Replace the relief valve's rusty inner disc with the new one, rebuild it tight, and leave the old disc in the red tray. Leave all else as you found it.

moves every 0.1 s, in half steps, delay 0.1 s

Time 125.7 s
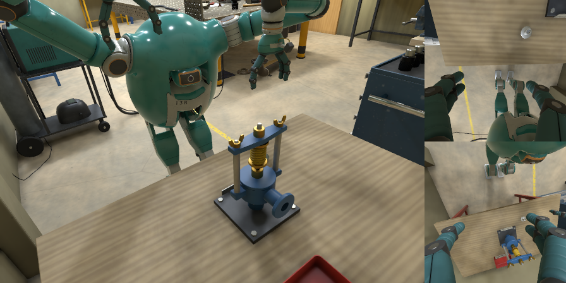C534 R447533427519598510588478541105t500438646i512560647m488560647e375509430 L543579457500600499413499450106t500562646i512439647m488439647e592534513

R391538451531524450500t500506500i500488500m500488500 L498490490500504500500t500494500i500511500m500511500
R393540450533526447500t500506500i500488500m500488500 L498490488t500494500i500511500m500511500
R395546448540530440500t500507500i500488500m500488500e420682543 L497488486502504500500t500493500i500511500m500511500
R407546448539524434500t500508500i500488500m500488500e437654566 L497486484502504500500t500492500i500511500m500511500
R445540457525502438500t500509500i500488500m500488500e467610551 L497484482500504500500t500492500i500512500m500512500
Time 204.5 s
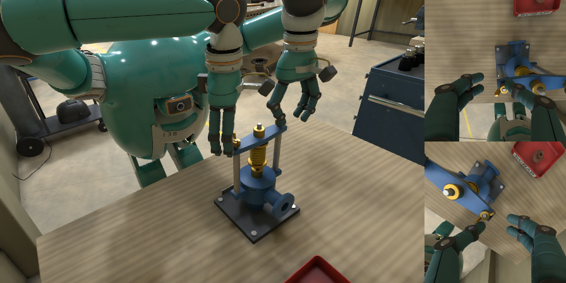C534 R507570359500600500479500402037t500474645i512528647m488527646e433513349 L538569378501600501412501453036t500525645i512473647m488473647e574526442

R541500478500496500500t500496501 L490500545500498500500t500504501
R525500461 L513500546500496500500t500503501
R504502455500498498500 L534500532500496502500
R480502457498498498500 L545502512500496502500
R462500472498496500500t500504499 L543502488t500497499
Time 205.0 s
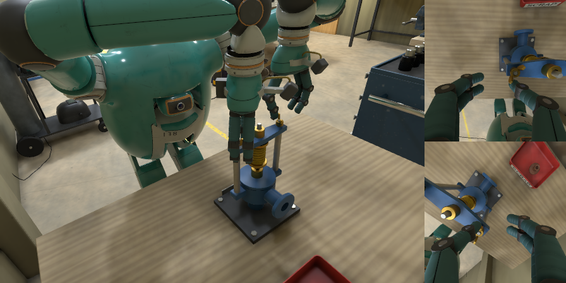C534 R512570351500600500482500402044t500466646i512528647m488527646e436516348 L542569387500600500413500450043t500533647i512473647m488473647e578527451

R452502493t500505499 L533500468500498498500t500495499
R455502518500496502500t500504499e459488497 L510500455500496498500t500495499e484496470
R470500538500496500500t500503499 L487500454t500497499e477492462
R494500546500496500500 L468500469500496500500
R518502545500496500500t500498500 L455502488500496500500t500502500
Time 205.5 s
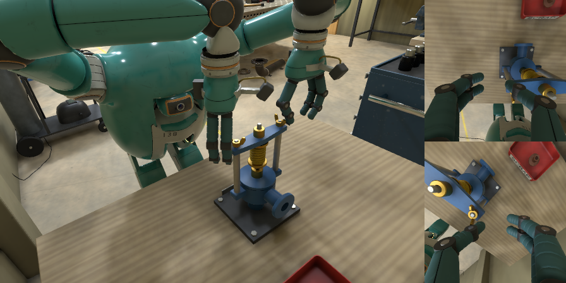C534 R503570354500600499484500401036t500475644i512528647m488527646e429514347 L544569378500600500414500448036t500525645i512473647m488473647e576526446

R538502530500496500500t500496501 L455502510500496500500t500504501
R548500507500496500500 L463500533500496500500t500505501
R542500484500496500500t500496501 L484500546t500505501
R532500464500496500500t500497501 L509500549500498500500
R510500453 L531500535500496500500
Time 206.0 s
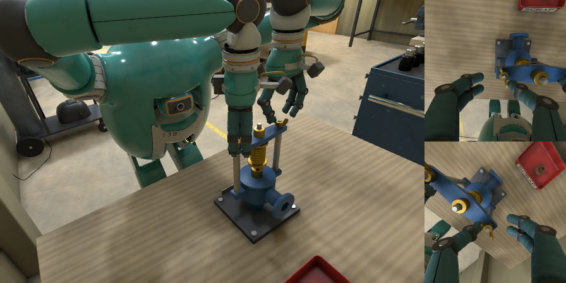C534 R513570357500600500488500401041t500469646i512528647m488527646e438514350 L536569384501600500416500445042t500531646i512473647m488473647e575525445

R485500454500498500500 L544502516
R466502470500496500500t500504500 L543502492502496500500t500497500
R453502488500496500500t500505499 L535500471t500496500
R452502513500496500500t500504499e456488494 L515500459500496500500t500495500
R465500533500496500500t500503499 L491500453
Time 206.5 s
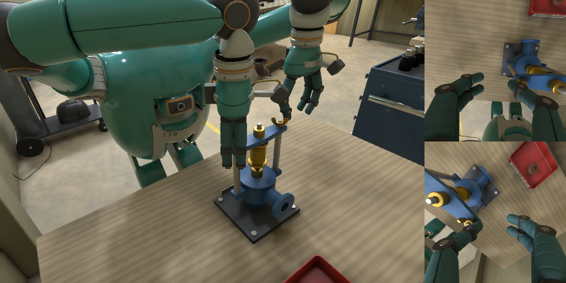C534 R507570349500600500491500400039t500471646i512528647m488527646e433516347 L546569384500600501418501443040t500529646i512473647m488473647e578527450

R490502545500496502500 L471502465500496500500t500499500
R515502546500496500500t500498501 L458502481500496498500
R534502532500496500500 L456502506498496498500t500503500e490490492
R545500514500496500500t500496501 L460500528498496500500t500504500e500486510
R543500492500496500500t500496501 L477498543t500505500
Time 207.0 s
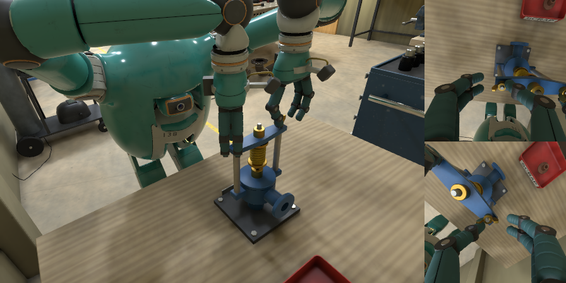C534 R510571359499600500495500400038t500473645i512528647m488527646e436514349 L537570380501600500421500439037t500527645i512473647m488473647e574525444

R536498473t500497500 L496498545500498502500
R518500464500498500500t500499500 L515500536t500501500
R502498465 L525500524502498500500t500499500
R493500471t500503499 L525500512t500497500
R488500478498498500500t500505499 L523500506502498500500t500494499
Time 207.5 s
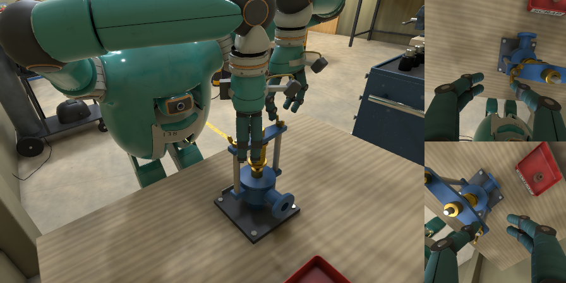C534 R514570352500600501497501400047t500463646i512528647m488527646e439516349 L539569388500600500421500438047t500537646i512473647m488473647e578525451

R484500481t500509499 L524500500t500490499
R480500481t500512498 L526500495t500488499
R479500486500498500500t500513498 L523500492t500487498
R474502489t500514498 L521500490500496498500t500486498
R470502489t500516497 L520500486t500484497
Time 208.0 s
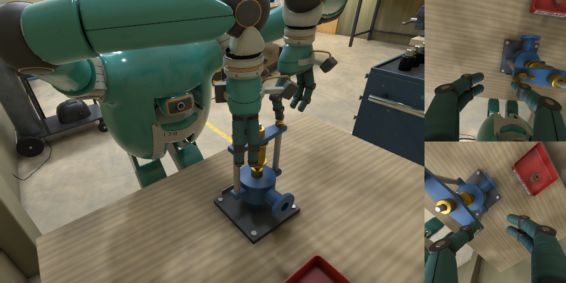C534 R513570350502600500497500400047t500463647i512528647m488527646e437517348 L543569388499600501421500439047t500537646i512473647m488473647e578526452

R466502490t500517497 L519500482t500483497
R466502490t500518496 L519500482t500481496
Rt500518496 Lt500480496
Rt500519495 Lt500480496
R467502486t500520495 Lt500484496
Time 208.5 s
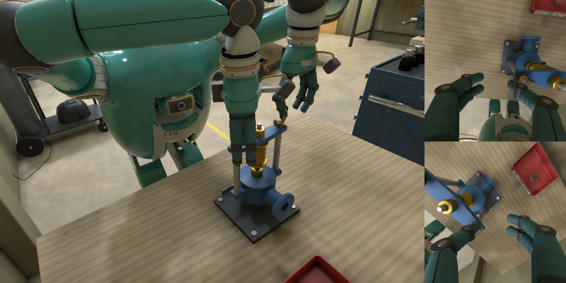C534 R513570351504600500494500400045t500466647i512528647m488527646e435517347 L544569387499600501420500440037t500527645i512473647m488473647e578526451

Rt500520494 Lt500489497
Rt500521494
R477502486t500522494 Lt500491497
R489502486t500522493
R500502490t500522493e520496509 Lt500492498
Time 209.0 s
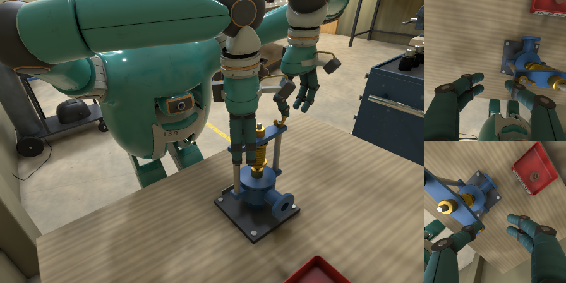C534 R512570351502600500495500400040t500470646i512528647m488527646e435517347 L544569387499600501420500440035t500525645i512473647m488473647e578526451

R512502500t500517494 Lt500494498
R514502508t500507498 Lt500497499
R512502510t500489504 Lt500499499
R504502499t500484505 L514500487498492498500t500500499
R496502489 Lt500500499
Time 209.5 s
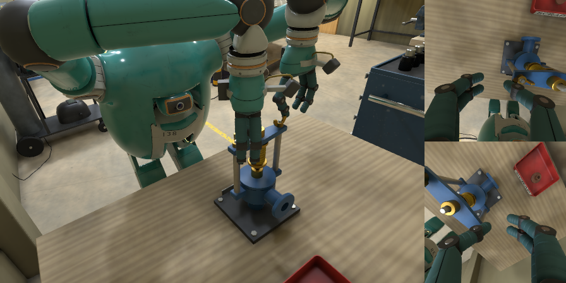C534 R514570352500600500498500400029t500481643i512528647m488527646e439516349 L543569387500600501421501439034t500523644i512473647m488473647e578526451

R491502483t500493502 Lt500501500
R489502484 Lt500501500
R485504486 Lt500502501
R480504489 Lt500502501
R476504492 Lt500502501
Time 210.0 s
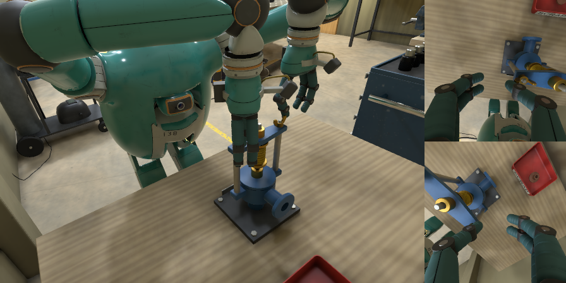C534 R512570350501600500498500400041t500469646i512528647m488527646e437516348 L544569388499600502421501439037t500526645i512473647m488473647e578526451

R472504493 Lt500502501
R473504495501496504500
Rt500503499 L509500484t500502500
R477506494 Lt500502500
Lt500502500
Lt500503501
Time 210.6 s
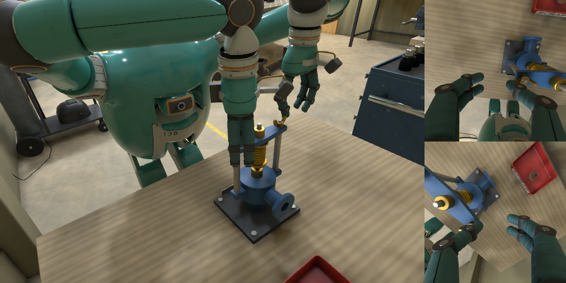C534 R511570350502600500496500400040t500470646i512528647m488527646e434516347 L544569388499600502421500439038t500528645i512473647m488473647e578526451

R487504494 L500500490
R500504498 L491500498
R509502502t500503499 L480498502
R514496510 L472492505t500505501
R514476512 L478476504
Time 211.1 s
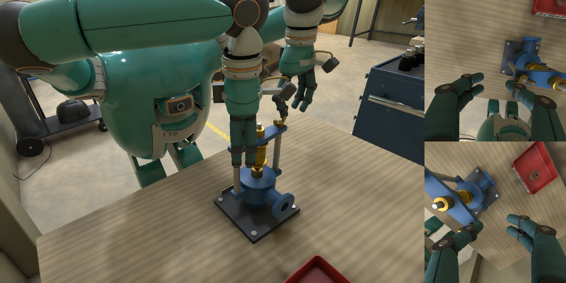C534 R512570350500600500498500400039t500472645i512528647m488527646e438516348 L542569388500600501422501437039t500529646i512473647m488473647e578526451

R508452509t500498501i500502500m500502501 L490458502t500501500i500498500m500498500
R477442508t500489501i500510500m500511500e480470512 L505444517t500508499i500490500m500490500e493472518
R442444515t500480501i500518500m500519500 L516436542t500516499i500482500m500482500
R413452524t500476500i500523500m500524500 L522438565t500523500i500476500m500476500
R399462529 L526448577t500517500
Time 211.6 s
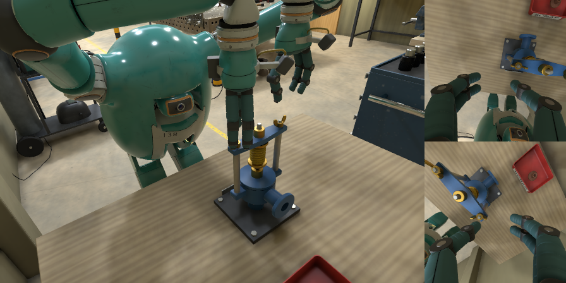C534 R506557353500600500499500400065t500458646i512541647m488541647e429510350 L542556394500600500423500437065t500542646i512460647m488460647e578519458

R395472527 L525464569
R397474527e405490501 L517476550
R415478524e424492506 L509486527
R438484517t500499500
R465492508 L502500502
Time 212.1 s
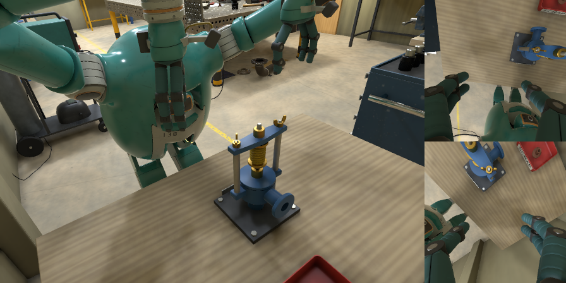C534 R482550360501600499499499400091t500446646i512553647m488554647e409508350 L546548408501600500423500437092t500555646i512446647m488446647e580519468

hold
hold
hold
R500500500
hold
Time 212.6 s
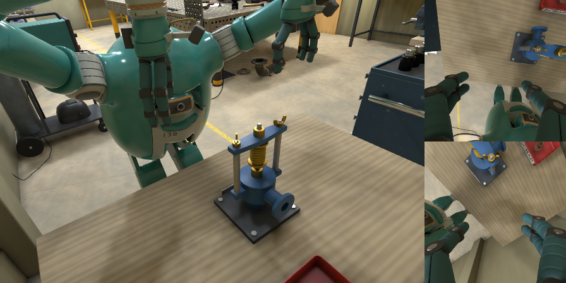C534 R478549361500600500499500400092t500445646i512554647m488554647e405508350 L547548408501600500423501437092t500555646i512446647m488446647e580519468

hold
hold
hold
hold
hold
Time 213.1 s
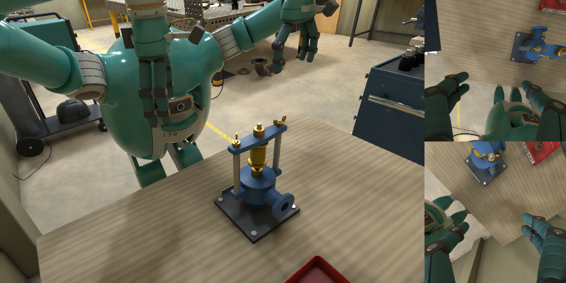C534 R477549361500600500499500400092t500445646i512554647m488554647e405508350 L547548408501600500423501437092t500555646i512446647m488446647e580519468

hold
hold
hold
hold
hold
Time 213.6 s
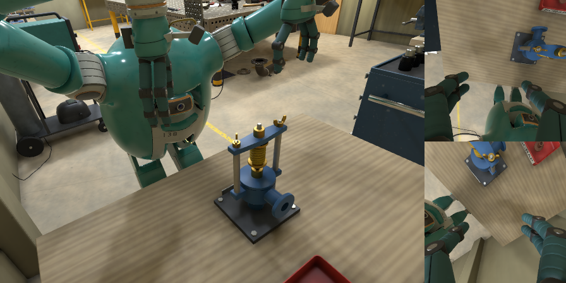C534 R477549361500600500499500400092t500445646i512554647m488554647e405508350 L547548408501600500423501437092t500555646i512446647m488446647e580519468

done
